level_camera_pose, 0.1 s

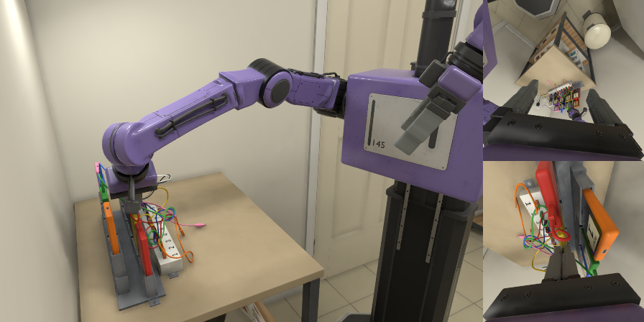R -257 382 707, -22 85 48, -90 0 -43, 6. L 274 186 560, -45 86 24, -47 0 -88, 94. Base. Camera 1343, -1 37 93, 100 3 0
R436596427478585548410500457006 L569546390455586524453500412094 B500500500

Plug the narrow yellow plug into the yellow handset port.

R436596427478585548410500457000 L568546390
